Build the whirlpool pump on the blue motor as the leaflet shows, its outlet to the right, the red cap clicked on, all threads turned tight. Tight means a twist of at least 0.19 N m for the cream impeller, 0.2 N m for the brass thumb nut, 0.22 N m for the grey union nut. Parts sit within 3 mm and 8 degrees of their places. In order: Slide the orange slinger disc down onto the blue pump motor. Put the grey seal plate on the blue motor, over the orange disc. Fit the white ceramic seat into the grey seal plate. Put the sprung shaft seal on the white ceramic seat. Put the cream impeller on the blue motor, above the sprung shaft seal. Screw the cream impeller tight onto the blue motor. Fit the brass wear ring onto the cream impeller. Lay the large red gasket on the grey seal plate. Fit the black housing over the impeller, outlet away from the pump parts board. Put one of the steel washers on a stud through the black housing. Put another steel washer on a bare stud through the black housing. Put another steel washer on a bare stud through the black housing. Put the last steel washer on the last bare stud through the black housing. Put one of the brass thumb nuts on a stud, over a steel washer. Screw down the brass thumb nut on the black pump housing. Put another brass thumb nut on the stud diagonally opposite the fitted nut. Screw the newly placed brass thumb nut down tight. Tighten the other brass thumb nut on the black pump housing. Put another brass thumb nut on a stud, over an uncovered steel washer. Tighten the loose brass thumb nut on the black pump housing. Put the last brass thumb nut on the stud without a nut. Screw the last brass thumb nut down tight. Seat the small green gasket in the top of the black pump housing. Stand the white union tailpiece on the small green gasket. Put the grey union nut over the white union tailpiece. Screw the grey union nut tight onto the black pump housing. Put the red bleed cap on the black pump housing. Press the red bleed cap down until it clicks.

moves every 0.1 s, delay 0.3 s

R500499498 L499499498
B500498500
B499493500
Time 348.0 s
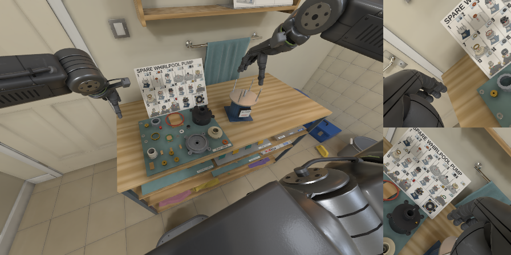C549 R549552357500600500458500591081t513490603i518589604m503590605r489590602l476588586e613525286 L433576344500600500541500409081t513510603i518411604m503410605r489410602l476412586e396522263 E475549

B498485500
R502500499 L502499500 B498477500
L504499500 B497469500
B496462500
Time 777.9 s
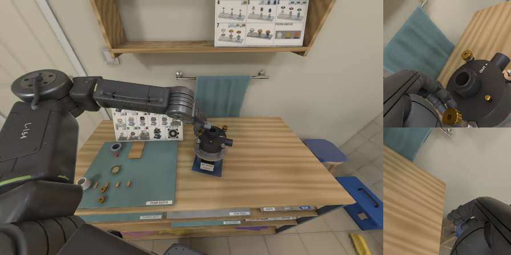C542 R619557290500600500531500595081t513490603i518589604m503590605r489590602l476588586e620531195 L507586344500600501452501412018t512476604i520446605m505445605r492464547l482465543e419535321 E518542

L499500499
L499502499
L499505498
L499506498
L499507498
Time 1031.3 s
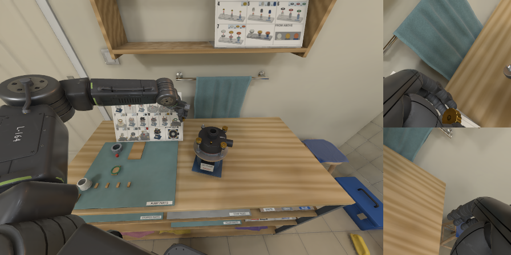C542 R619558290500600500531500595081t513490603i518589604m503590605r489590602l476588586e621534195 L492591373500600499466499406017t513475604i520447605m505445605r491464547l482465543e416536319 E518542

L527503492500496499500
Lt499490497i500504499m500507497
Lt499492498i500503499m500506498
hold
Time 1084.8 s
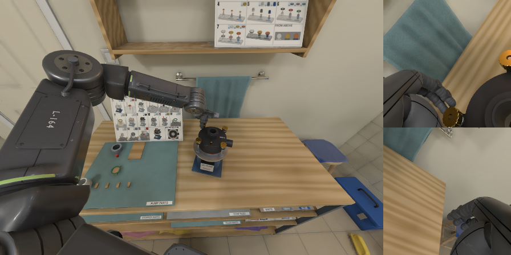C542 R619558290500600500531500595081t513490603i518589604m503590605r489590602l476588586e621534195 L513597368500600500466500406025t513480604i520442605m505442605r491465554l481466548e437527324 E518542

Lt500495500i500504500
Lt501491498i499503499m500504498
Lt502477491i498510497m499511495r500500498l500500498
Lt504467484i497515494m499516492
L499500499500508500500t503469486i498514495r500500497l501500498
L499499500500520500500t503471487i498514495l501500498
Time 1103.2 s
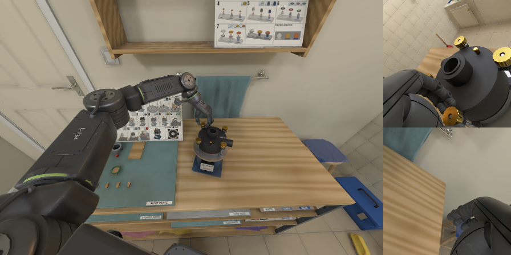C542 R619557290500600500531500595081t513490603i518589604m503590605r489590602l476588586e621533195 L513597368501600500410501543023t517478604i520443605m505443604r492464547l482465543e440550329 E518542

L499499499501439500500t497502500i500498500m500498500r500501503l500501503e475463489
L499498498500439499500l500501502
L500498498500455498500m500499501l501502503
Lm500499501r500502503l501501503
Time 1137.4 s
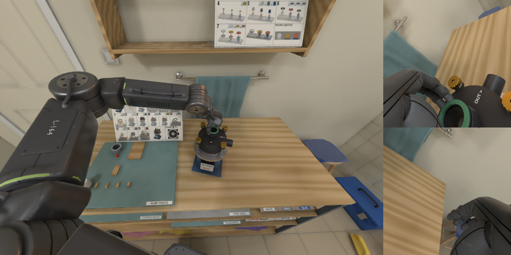C542 R619557290500600500531500595081t513490603i518589604m503590605r489590602l476588586e621534195 L523591353500600500431500427041t513488604i520434606m505434605r492465547l482465543e431538326 E518542

hold
hold
hold
hold
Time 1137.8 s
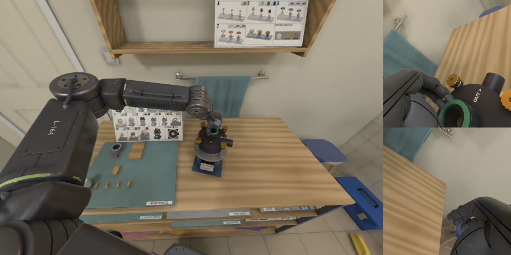C542 R619557290500600500531500595081t513490603i518589604m503590605r489590602l476588586e621534195 L522592353500600500432500427041t513488604i520434606m505434605r492465547l482465543e431539326 E518542

Lt501495500i500502500m500502500
Lt499500500i500500501m500501500
Lt500501500i500499500m500499500
Lt500502500i500498500m500498500
Lt500502500i500498499m500497500
Lt500503500i500497500m500497500
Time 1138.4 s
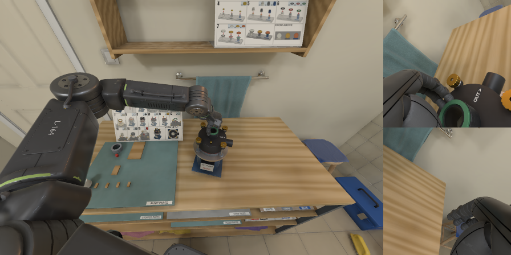C542 R619557290500600500531500595081t513490603i518589604m503590605r489590602l476588586e621534195 L522592353500600500432500427042t513488605i520433606m505434606r492465547l482465543e431539326 E518542

Lt500504500i500495500m500495500r500501503l500501503
hold
Lr500501506l500502505
Ll500500503
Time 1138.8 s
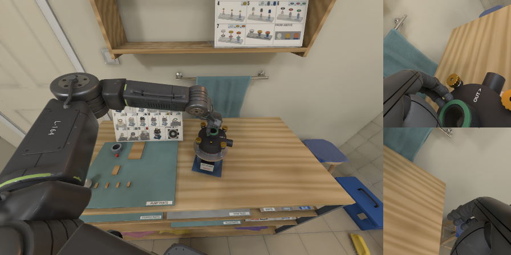C542 R619557290500600500531500595081t513490603i518589604m503590605r489590602l476588586e621534195 L522592353500600500432500427047t513491605i520431605m505431606r492465547l482465543e431539326 E518542

hold
Lr500500502l500500501
Lr500500502l501501502
hold
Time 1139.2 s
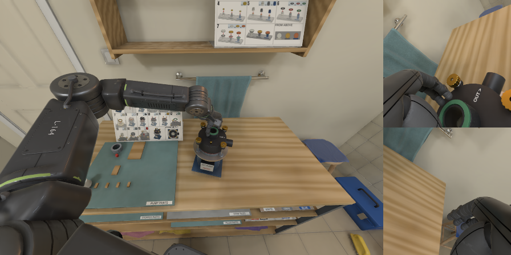C542 R619557290500600500531500595081t513490603i518589604m503590605r489590602l476588586e621534195 L522592353500600500432500427054t513494605i520427606m505427606r492466553l482467547e431539326 E518542

L499495499l500500501
L499487499l500500501
L499478499
L499471499
L499473499e501486497
L499481499
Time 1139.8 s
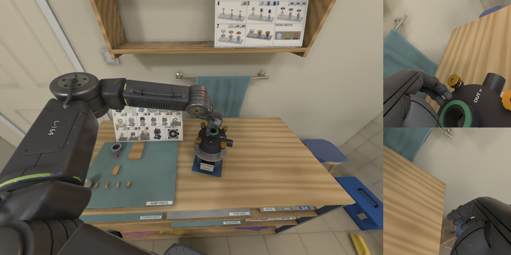C542 R619557290500600500531500595081t513490603i518589604m503590605r489590602l476588586e621534195 L523591353500600500432500427054t513494605i520427606m505427606r492466555l482467550e431538326 E518542

hold
hold
hold
hold
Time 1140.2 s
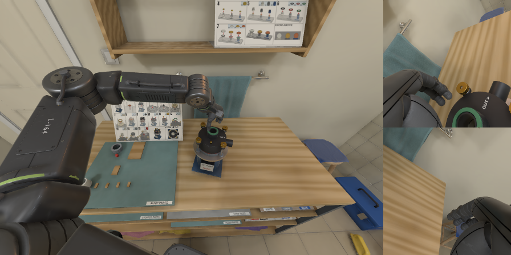C542 R619557290500600500531500595081t513490603i518589604m503590605r489590602l476588586e621534195 L523583353500600500432500427054t513494605i520427606m505427606r492466555l482467550e431535325 E518542

L486501505500502500500t500498500m500501500
L472504511500503500500t500491500i500503500m500505499r500500499l500500499
L454508518500505500500t500498500i500500499m500501500r499500500l500501500
L442512522500506500500t500490499i499505499m500505499r500500499l500500499
L434515523500507500500t500504500i500499500m500498500r500500501l500500501e449517480
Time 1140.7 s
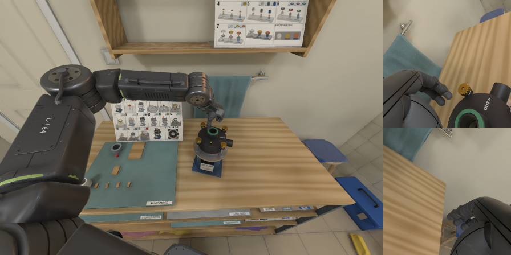C542 R619558290500600500531500595081t513490603i518589604m503590605r489590602l476588586e621534195 L522583353500600500432500427054t513494605i520427606m505427606r492466555l482467550e431534325 E518542

L430517522500507500500i500499500e448518476
L428517518500507500500e450518473
L427518515500506500500e452517470
L426517512500505501500
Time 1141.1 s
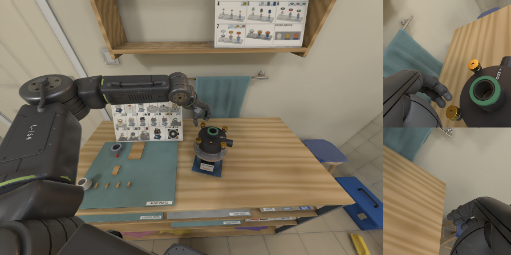C542 R619557290500600500531500595081t513490603i518589604m503590605r489590602l476588586e621534195 L507586359500600500428500431043t513486604i520430605m505431605r492466555l482467550e418539321 E518542

L426518509500504501500
L426518505500503501500
L426518501500502500500
L426518497
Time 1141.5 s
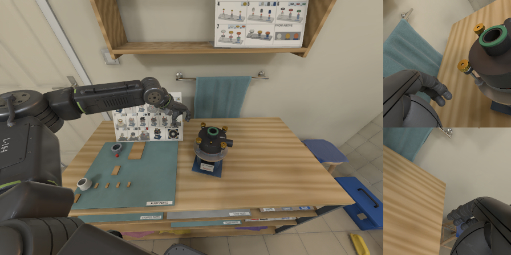C542 R619558290500600500531500595081t513490603i518589604m503590605r489590602l476588586e621534195 L485591365500600500423500436052t513492605i520428605m505429605r492466556l482467551e402544312 E518542

L426518494500500500500
L426518490500499501500
L427518486500497501500
L428518482500495501500
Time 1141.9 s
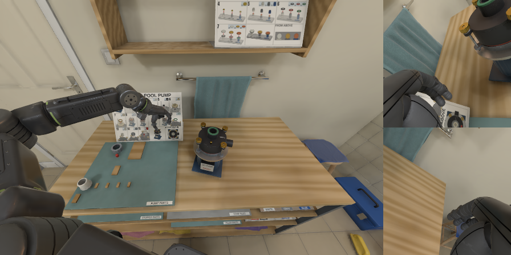C542 R619558290500600500531500595081t513490603i518589604m503590605r489590602l476588586e621534195 L463597366500600500421500438052t513493605i520428605m505429605r492466556l482467551e391550301 E518542

L429518479500494500500
L431519476500493500500
L432519472500491500500e484510449
L433519468499489501500e487511447
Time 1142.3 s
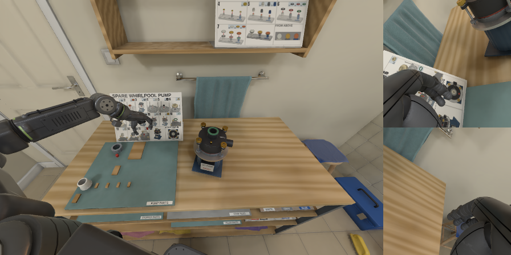C542 R619558290500600500531500595081t513490603i518589604m503590605r489590602l476588586e621534195 L441603363500600500423500437052t513493605i520428605m505429605r492466556l482467551e382554287 E518542

L435519465499488501500e489511445
L437519461499487501500e493512446
L440520458500485500500e496511444
L442520455500484500500
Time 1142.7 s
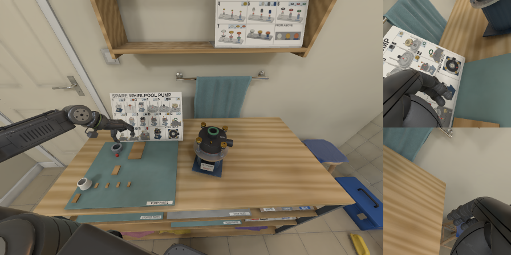C542 R619557290500600500531500595081t513490603i518589604m503590605r489590602l476588586e621534196 L420608355500600501428501430052t513493605i520428605m505429605r492466556l482467551e376556271 E518542

L445520452500483500500
L448520449500482500500
L451519447499481501500
L457518449499481501500
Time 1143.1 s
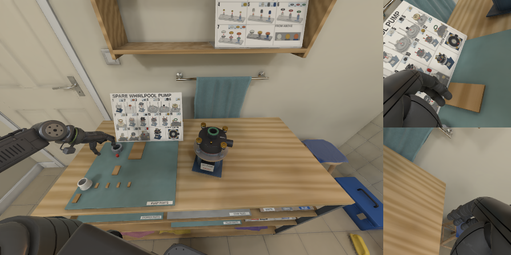C542 R619558290500600500531500595081t513490603i518589604m503590605r489590602l476588586e622534196 L401615344500600501440501420052t513493605i520428605m505429605r492466556l482467551e375560254 E518542

L463518453499483501500e512503453
L473520463500487500500
L482522474500491500500
L490517486
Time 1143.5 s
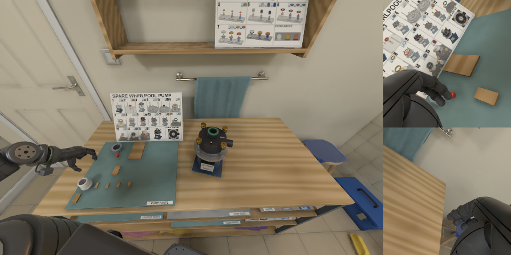C542 R619558290500600500531500595081t513490603i518589604m503590605r489590602l476588586e622534196 L385621328500600500456500410052t513493605i520428605m505429605r492466556l482467551e377561237 E518542

hold
hold
hold
L500500499
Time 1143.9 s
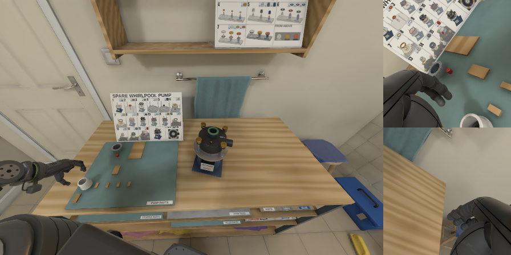C542 R619558290500600500531500595081t513490603i518589604m503590605r489590602l476588586e621534196 L378627319500600500468500405052t513493605i520428605m505429605r492466556l482467551e379563228 E518542

hold
hold
hold
L501500500
hold
L502500500
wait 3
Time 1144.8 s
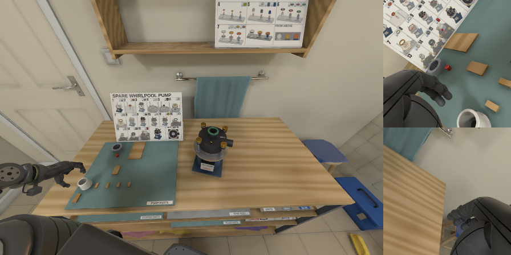C542 R619558290500600500531500595081t513490603i518589604m503590605r489590602l476588586e621534196 L378628318500600500468500405052t513493605i520428605m505429605r492466556l482467551e379563227 E518542

hold
L500509501
L501519503
L501527504500499500500
L501530503
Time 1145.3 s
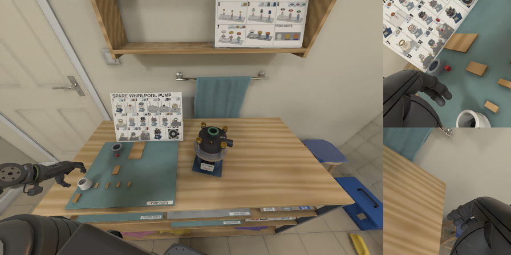C542 R619558290500600500531500595081t513490603i518589604m503590605r489590602l476588586e621534196 L378628318500600500468500405052t513493605i520428605m505429605r492466556l482467551e379563227 E518542

L501527502
L500521500
L500513500500500500500
L500507499
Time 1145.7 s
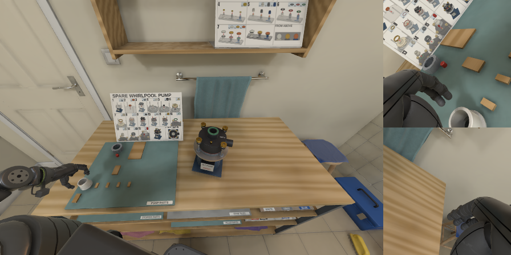C542 R619558290500600500531500595081t513490603i518589604m503590605r489590602l476588586e621534196 L378635319500600500469500405052t513493605i520428605m505429605r492466556l482467551e379564230 E518542

hold
hold
hold
hold
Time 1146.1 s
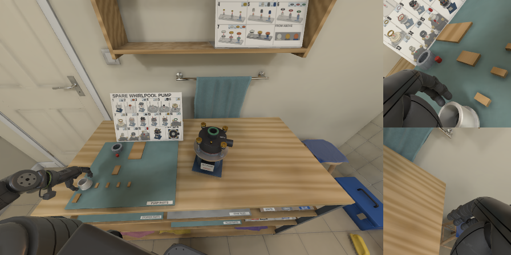C542 R619558290500600500531500595081t513490603i518589604m503590605r489590602l476588586e621534196 L378640320500600500469500405052t513493605i520428605m505429605r492466556l482467551e378566232 E518542

Lt500496500i500506500m500505500
hold
Lt500495500m500505500
Lt500496500i500505500m500505500
Lt500496500i500505500m500505500
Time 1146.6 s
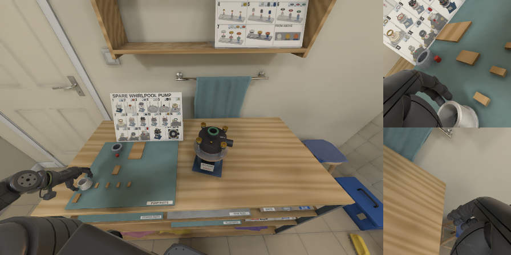C542 R619558290500600500531500595081t513490603i518589604m503590605r489590602l476588586e621534196 L378641320500600500469500405048t513491605i520431605m505431605r492466556l482467551e379566232 E518542

Lt500496500i500505500m500505500
Lt500496500i500505500m500505500
Lt500500499i500504500m500505500
Lt500497499i500501500m500501500l500500499
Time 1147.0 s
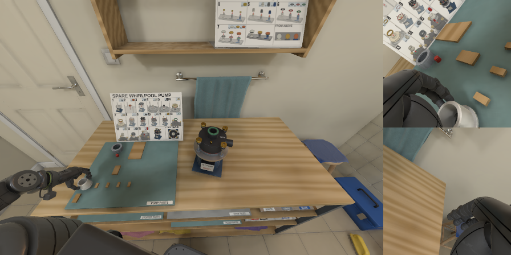C542 R619558290500600500531500595081t513490603i518589604m503590605r489590602l476588586e621534196 L378641320500600500469500405037t513486605i520437605m505437605r492466556l482467551e379566232 E518542

Lt500492499i500501500m500501499r500500498
Lt501486498i499503499m500502499l501500498
Li499504499m500504498r500500497l501500498
Lt501488498i499507499m500507498
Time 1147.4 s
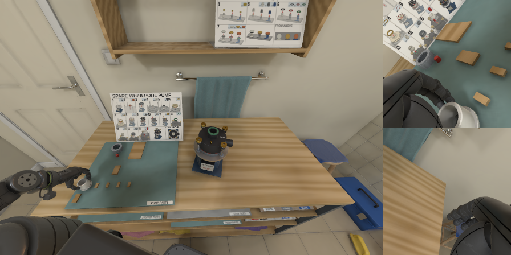C542 R619558290500600500531500595081t513490603i518589604m503590605r489590602l476588586e621534196 L378641320500600500469500405035t513487604i520439605m505439605r492466556l482467550e378566232 E518542

Lr500500498l501500498
Lr500500498l500500498
Lr500500498
hold
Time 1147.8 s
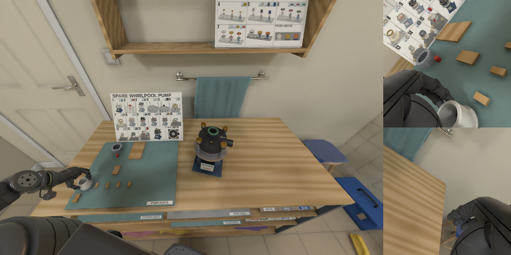C542 R619558290500600500531500595081t513490603i518589604m503590605r489590602l476588586e621534196 L378641320500600500469500405033t513484604i520439605m505439605r492466553l483467548e379566232 E518542

Lr500500498l500500498
hold
L502492502
L505480506500501500500r500499498l500499498
L513469517500502500500
L524465532500503500500e493489521
L535466544500505500500
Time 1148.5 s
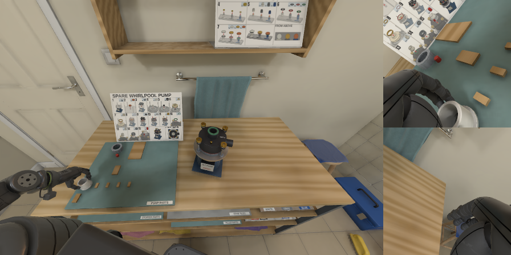C542 R619558290500600500531500595081t513490603i518589604m503590605r489590602l476588586e621534196 L378641320500600500469500405033t513484604i520439605m505439605r492466550l482467545e378566232 E518542

L544468551500506500500r499499499l500499499
L549470552500506500500
L554471550500506500500
L557471547500506500500e497493551
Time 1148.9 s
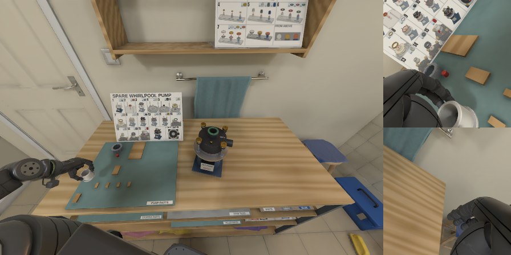C542 R619558290500600500531500595081t513490603i518589604m503590605r489590602l476588586e621534196 L384631327500600500466500406033t513484604i520439605m505439605r492466548l482466543e377563237 E518542

L559471544501506500500e500494551
L562470541501506500500e504496554
L564471538501506500500
L566471534501506499500
